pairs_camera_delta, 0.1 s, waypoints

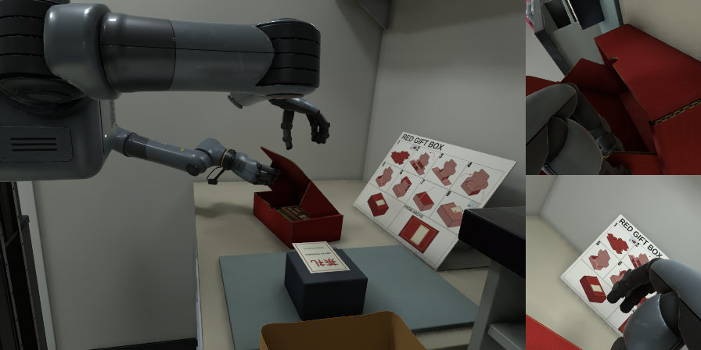R 107 -93 906, 12 93 35, 91 -25 34, 66, tips 17 5 124, 27 88 125, 6 88 125, -16 89 121. L 35 18 1029, 87 23 45, -38 -27 88, 0, tips 16 -23 123, 23 -37 119, 6 -38 119, -14 -59 119. Base. Camera 1275, 5 -96 -27

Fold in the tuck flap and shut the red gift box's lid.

R: position x=-26 y=+4 z=+44 rotation rx=-0.7 ry=+0.4 rz=+1.2 grip=+1 thumb thumb_x=+0 thumb_y=-1 thumb_z=+0 index index_x=+0 index_y=+0 index_z=+0 middle middle_x=+0 middle_y=+0 middle_z=+0 ring ring_x=+0 ring_y=+0 ring_z=+0 | L: position x=+1 y=+1 z=+0 rotation rx=-0.3 ry=-0.1 rz=+0.5 thumb thumb_x=+5 thumb_y=-19 thumb_z=-5 index index_x=-1 index_y=+15 index_z=-10 middle middle_x=+0 middle_y=+3 middle_z=-2 ring ring_x=+0 ring_y=+0 ring_z=+0 | base forward=+0 left=+0 turn_left=+0.0
